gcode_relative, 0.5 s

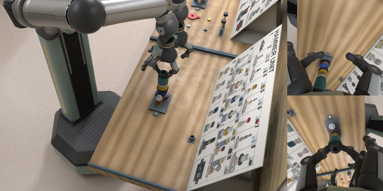R 467 48 973, -1 0 -100, -98 -18 1, 23, tips 0 -21 143, 23 79 144, 0 20 146, -23 79 144. L 417 180 926, 1 -1 -100, 77 64 0, 53, tips 0 37 133, 23 -102 129, 0 -35 134, -23 -103 129. Camera 1014 -663 1945, -42 46 -78, 74 67 0

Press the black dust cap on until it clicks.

T1 G91 G1 X-0.1 Y-0.2 Z-6.2 A0.0 B0.0 C0.0 S8.5
T1 M100 (index) 0.0 -1.1 0.0
T1 M100 (ring) 0.0 -1.0 1.1
T2 G91 G1 X-0.2 Y-0.3 Z0.2 A0.0 B0.0 C0.0 S53.9
